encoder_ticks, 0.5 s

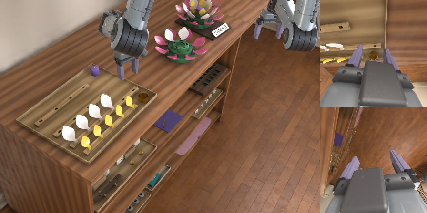R joints -26 -5 10 119 4 -92 -15, 273 -296 176, 0 0 -100, 0 -100 0, 94. L joints -40 18 15 109 -61 -61 90, 137 338 98, -6 -4 -100, 55 -84 0, 61. Torso joints 675. Base. Camera -1084 437 1071, 71 -14 -69, -14 -99 6
1750,1995,2158,3402,2092,996,1882,94,1588,2250,2217,3294,1350,1355,3067,61,675,0,0,2048

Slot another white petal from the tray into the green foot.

1751,1996,2157,3402,2092,996,1883,94,1445,2243,2377,3247,1386,1526,3061,61,675,0,0,2048
